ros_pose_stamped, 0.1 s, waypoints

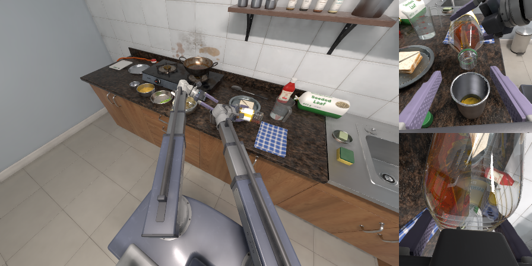R 723 106 995, 77 -44 -46, 53 3 85, 74. L 689 299 1010, 16 -90 -40, -98 -18 0, 80. Camera 28 40 1564, 56 32 -77, 49 -87 0
right_pose: {position: {x: 0.7234, y: 0.1059, z: 0.9954}, orientation: {x: 0.669, y: 0.534, z: 0.190, w: 0.482}}
right_gripper: {position: 0.0743}
left_pose: {position: {x: 0.6885, y: 0.2986, z: 1.0100}, orientation: {x: 0.642, y: -0.537, z: 0.420, w: 0.351}}
left_gripper: {position: 0.0800}

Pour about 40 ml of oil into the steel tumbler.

right_pose: {position: {x: 0.7267, y: 0.1072, z: 0.9978}, orientation: {x: 0.668, y: 0.529, z: 0.239, w: 0.466}}
right_gripper: {position: 0.0709}
left_pose: {position: {x: 0.6883, y: 0.2989, z: 1.0106}, orientation: {x: 0.643, y: -0.538, z: 0.419, w: 0.350}}
